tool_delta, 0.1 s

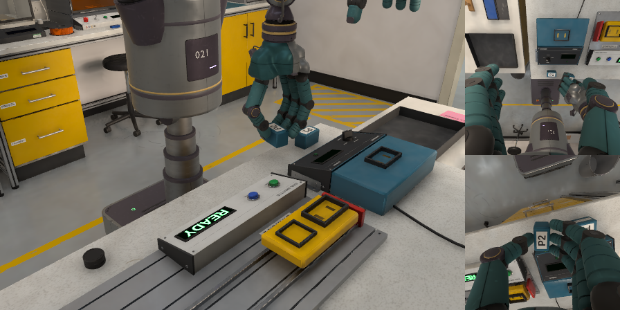R 112 466 1026, 0 100 0, 85 0 52, 35, tips 0 -34 231, 37 29 234, 0 29 234, -37 28 234. L 354 161 1054, 0 100 0, -70 0 -71, 202, tips 0 120 232, 37 -117 234, 0 -117 234, -37 -117 234. Camera 558, 0 47 88, 100 1 0

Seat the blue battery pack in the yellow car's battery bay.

R489496449501501513485t500514496i500492498m500493497r500492498 L499500500500500500500
